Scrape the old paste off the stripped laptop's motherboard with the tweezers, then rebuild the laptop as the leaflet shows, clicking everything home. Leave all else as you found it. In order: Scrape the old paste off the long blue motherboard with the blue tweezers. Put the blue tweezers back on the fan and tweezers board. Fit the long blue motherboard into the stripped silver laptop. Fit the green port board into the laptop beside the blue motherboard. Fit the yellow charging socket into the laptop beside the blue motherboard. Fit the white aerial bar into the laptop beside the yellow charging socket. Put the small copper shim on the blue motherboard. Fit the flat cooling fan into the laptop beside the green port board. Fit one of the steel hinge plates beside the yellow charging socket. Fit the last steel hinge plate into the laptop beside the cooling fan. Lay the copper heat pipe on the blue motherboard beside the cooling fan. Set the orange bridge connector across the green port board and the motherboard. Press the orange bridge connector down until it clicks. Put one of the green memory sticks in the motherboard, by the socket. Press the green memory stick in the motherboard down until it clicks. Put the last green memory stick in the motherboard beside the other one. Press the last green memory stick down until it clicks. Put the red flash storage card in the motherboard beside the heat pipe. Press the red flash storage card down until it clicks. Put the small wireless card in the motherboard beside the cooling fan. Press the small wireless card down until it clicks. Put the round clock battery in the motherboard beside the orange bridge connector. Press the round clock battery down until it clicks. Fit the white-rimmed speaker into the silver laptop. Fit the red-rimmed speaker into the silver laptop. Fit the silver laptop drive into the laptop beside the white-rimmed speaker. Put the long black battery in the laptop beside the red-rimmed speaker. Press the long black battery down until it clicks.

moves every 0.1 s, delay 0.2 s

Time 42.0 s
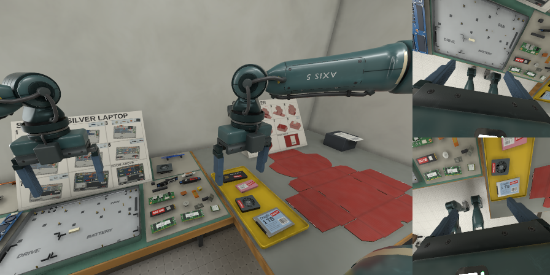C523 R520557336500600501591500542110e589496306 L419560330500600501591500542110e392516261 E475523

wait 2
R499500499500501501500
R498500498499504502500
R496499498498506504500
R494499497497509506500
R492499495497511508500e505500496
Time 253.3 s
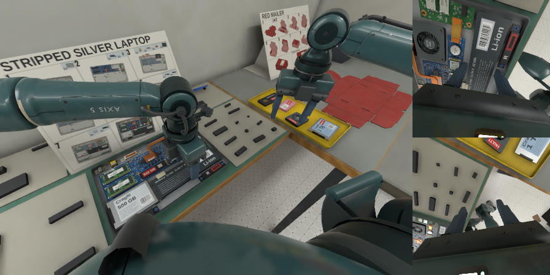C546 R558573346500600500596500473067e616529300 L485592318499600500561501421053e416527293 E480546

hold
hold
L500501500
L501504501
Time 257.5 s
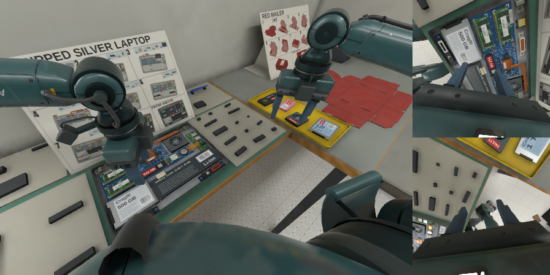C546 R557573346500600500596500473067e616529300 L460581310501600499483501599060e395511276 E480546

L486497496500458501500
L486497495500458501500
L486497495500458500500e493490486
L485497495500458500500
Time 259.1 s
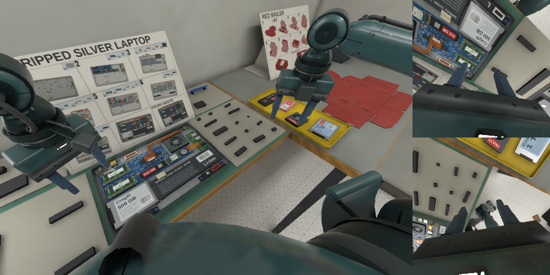C546 R557573346500600500596500473067e616529300 L435576301501600501454502411060e383499253 E480546

L486497495500458500500e499493486
L486497496499459500500e501492487
L487497496499462500500
L489497496500468500500
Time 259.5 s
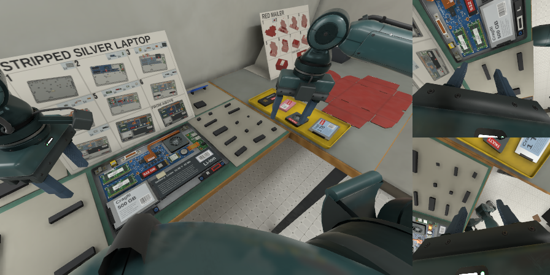C546 R558573346500600500596500473067e616529300 L429574299500600501515501401060e382496247 E480546

L491498497500475501500
L494499498500483501500
L496499499500489500500
L498500499500495500500
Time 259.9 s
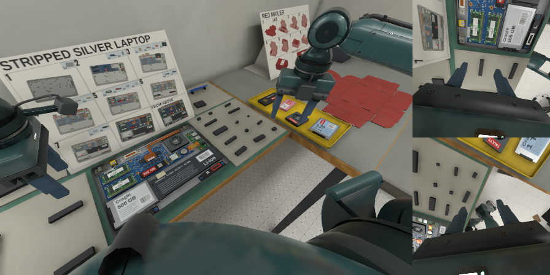C546 R557572346500600500596500473067e616529300 L425573298499600501556501417060e381494242 E480546

hold
hold
L500500501500500500500
hold
hold
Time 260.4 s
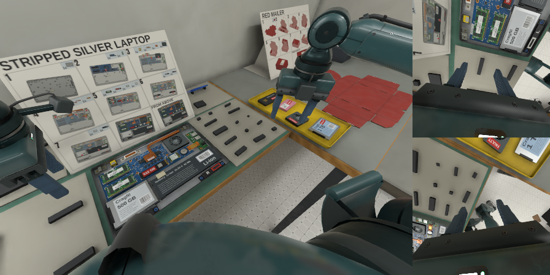C546 R557572346500600500596500473067e616529300 L424573298499600501561501421060e381494241 E480546

hold
hold
hold
hold
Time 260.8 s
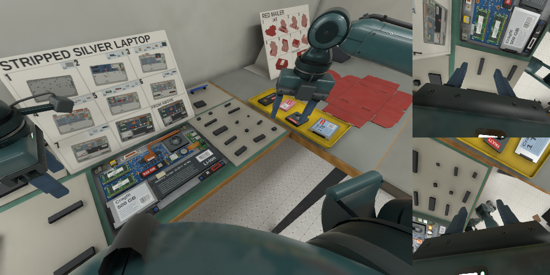C546 R557572346500600500596500473067e616529300 L424573298499600501561501421060e381494241 E480546

hold
hold
hold
hold
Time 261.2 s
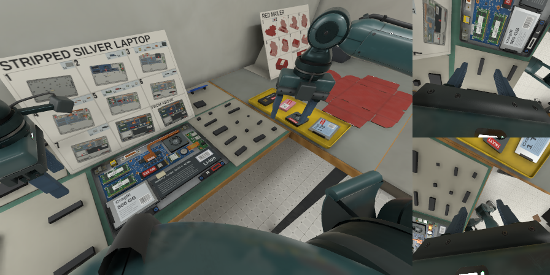C546 R557572346500600500596500473067e616529300 L424573298499600501561501421060e381494241 E480546

done
